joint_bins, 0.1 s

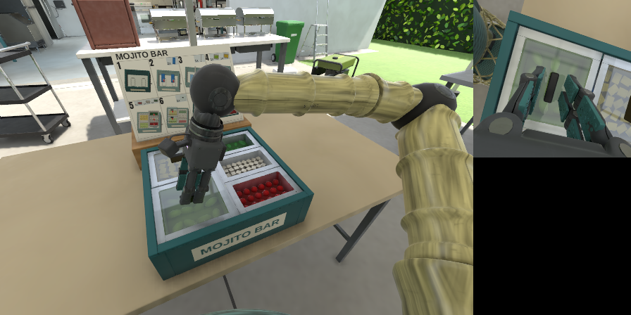R joints 104 36 102 131 115 78 -8, 449 52 142, -9 32 -94, 97 26 0, 34. Torso joints 399. Base. Head -8 39. Camera 135 -12 483, 77 -11 -63, -14 -99 0

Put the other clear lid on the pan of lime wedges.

131 129 131 125 133 131 125 169 128 128 128 128 128 128
